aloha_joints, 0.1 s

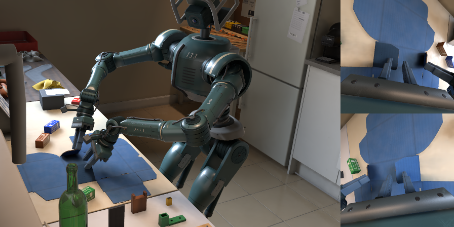R joints 70 36 -91 93 -117 46 -118, 545 -71 818, 39 40 -83, 10 -91 -39, 28. L joints 68 35 -88 92 62 -46 61, 547 64 819, 39 -41 -82, -11 -91 40, 28. Torso joints 373. Base. Camera 989 1399 1602, -47 -80 -38, -87 48 6
[1.183, 0.611, -1.538, 1.608, 1.079, -0.809, 1.071, 0.26, 1.215, 0.626, -1.580, 1.618, -2.043, 0.799, -2.052, 0.25, 0.373, 0.000, 0.000, 0.000]

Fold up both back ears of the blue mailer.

[1.140, 0.595, -1.535, 1.566, 1.100, -0.732, 1.016, 0.26, 1.170, 0.609, -1.577, 1.573, -2.019, 0.716, -2.105, 0.25, 0.373, 0.000, 0.000, 0.000]
